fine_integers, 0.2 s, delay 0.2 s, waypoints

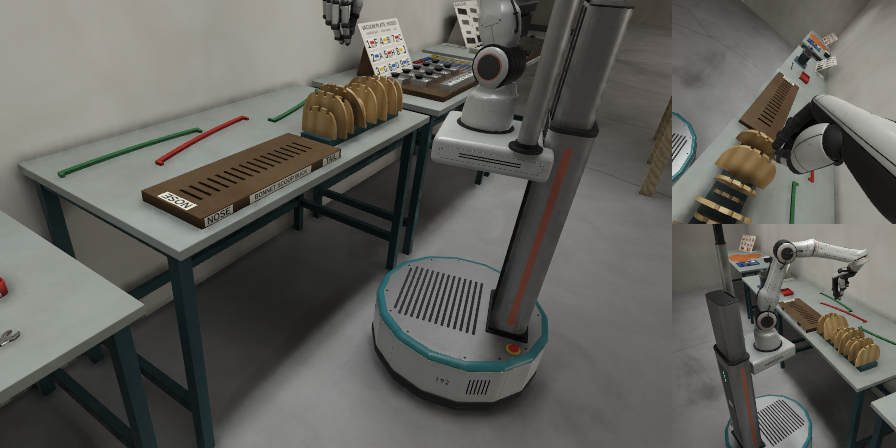R 557 -80 1130, 0 -1 -100, 23 97 -1, 0, tips 21 57 176, 34 74 178, 9 73 178, -14 57 93, -31 55 85. Base. Camera 26 1444 1381, 28 -81 -51, -93 -36 6
55652,-8022,112970,3655,31200,-147,0,2107,5701,17646,3386,7366,17786,926,7346,17794,-1406,5708,9330,-3059,5499,8474,0,0,0

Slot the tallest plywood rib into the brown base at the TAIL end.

55474,-7555,111970,3531,31273,57,84,2162,5615,17589,3330,7593,17781,919,7578,17737,-1408,5713,9240,-2960,5601,8384,-10,0,1
